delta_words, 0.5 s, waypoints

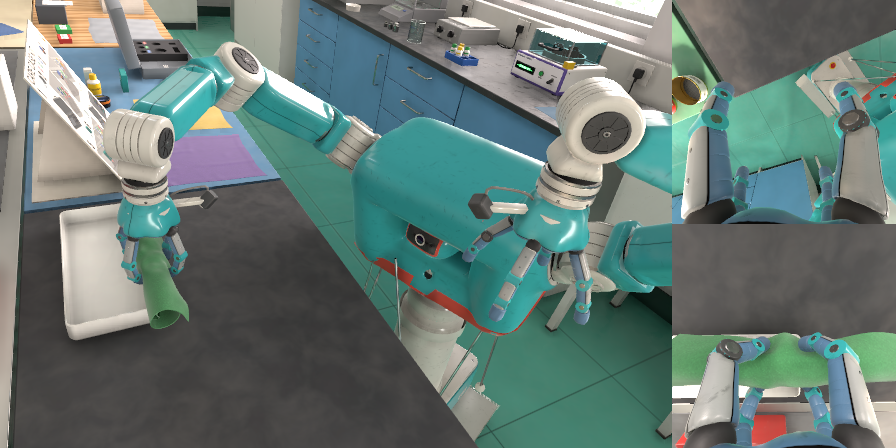R -225 506 576, -1 100 0, -34 -1 -94, 49, tips 0 -29 124, 30 0 124, 0 33 124, -34 0 124. L 275 363 441, 0 100 0, -75 0 66, 126, tips 0 73 123, 73 0 123, 0 -73 123, -73 0 123. Base. Camera 605, 7 57 82, 99 -12 0

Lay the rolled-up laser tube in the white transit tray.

R left 121 away 88 tipaway 0 close 14t500522491i473500487m500471488r529500488 L right 0 B500500500
